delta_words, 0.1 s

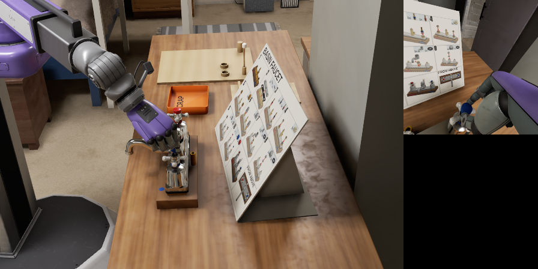R -94 670 1026, 25 94 24, 66 2 -76, 0, tips 15 33 122, 16 64 122, 7 32 70, -8 28 64, -17 31 56. Camera 824, -2 53 85, 100 4 0

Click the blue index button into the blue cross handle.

R left 1 down 3 open 1t501514495i502487497m500500500r500500498l500500501
